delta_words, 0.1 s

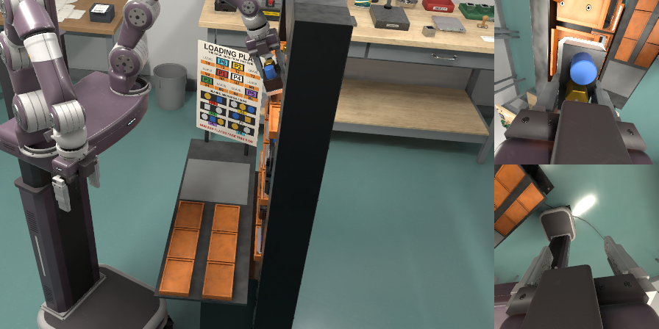R -346 879 1000, 0 100 1, -47 1 -88, 94. L 134 760 1486, 39 92 -2, -92 39 5, 56. Base. Camera 1399, 4 60 80, 100 -7 0

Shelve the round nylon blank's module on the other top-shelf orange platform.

R left 1 tipaway 0 L right 23 up 4 near 1 tipright 2 close 11 B500500500
